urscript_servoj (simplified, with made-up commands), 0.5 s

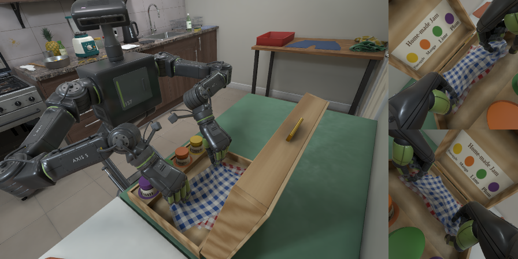R joints 67 54 -60 108 60 -74 35, 527 -220 39, 1 0 -100, 96 26 1, 20, tips 15 23 124, 15 71 125, 6 44 70, -10 40 63, -22 39 57. L joints 86 15 -85 92 53 -77 64, 535 -42 38, 0 0 -100, -96 27 0, 0, tips 15 -41 123, 17 -54 124, 7 -45 62, -10 -43 56, -22 -42 51. Torso joints 274. Base. Camera 821 -439 505, -56 61 -56, 77 63 -8
right: servoj([1.1731, 0.9395, -1.0441, 1.8929, 1.0387, -1.2883, 0.6078])
right: rq_move(202)
right: set_thumb([0.015, 0.023, 0.124])
right: set_index([0.015, 0.071, 0.125])
right: set_middle([0.006, 0.044, 0.070])
right: set_ring([-0.010, 0.040, 0.063])
right: set_little([-0.022, 0.039, 0.057])
left: servoj([1.5036, 0.2633, -1.4792, 1.6109, 0.9335, -1.3396, 1.1213])
left: rq_move(255)
left: set_thumb([0.015, -0.041, 0.123])
left: set_index([0.017, -0.054, 0.124])
left: set_middle([0.007, -0.045, 0.062])
left: set_ring([-0.010, -0.043, 0.056])
left: set_little([-0.022, -0.042, 0.051])
set_torso([0.274])
set_base([0.000, 0.000, 0.0000])

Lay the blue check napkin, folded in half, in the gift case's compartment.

right: servoj([1.2326, 0.9439, -1.0084, 1.9004, 1.1011, -1.3596, 0.5924])
right: rq_move(201)
right: set_thumb([0.015, 0.022, 0.124])
right: set_middle([0.007, 0.044, 0.074])
right: set_ring([-0.010, 0.040, 0.066])
right: set_little([-0.022, 0.040, 0.058])
left: servoj([1.5014, 0.2709, -1.4789, 1.6341, 0.9294, -1.3489, 1.1345])
left: set_thumb([0.016, -0.052, 0.119])
left: set_index([0.019, -0.042, 0.120])
left: set_middle([0.007, -0.045, 0.063])
left: set_ring([-0.010, -0.043, 0.055])
left: set_little([-0.021, -0.041, 0.051])
set_base([0.000, 0.000, -0.0002])
